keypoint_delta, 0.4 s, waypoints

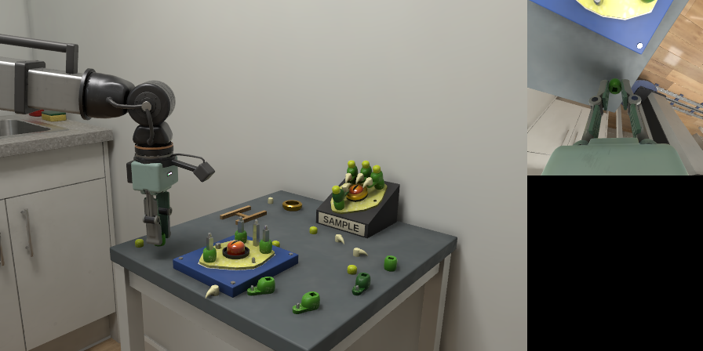R -182 322 786, 0 100 0, -27 0 -96, 20. Base. Camera 366, 0 27 96, 100 -1 0

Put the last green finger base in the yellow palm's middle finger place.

R667442496501499487496499510 B500500500
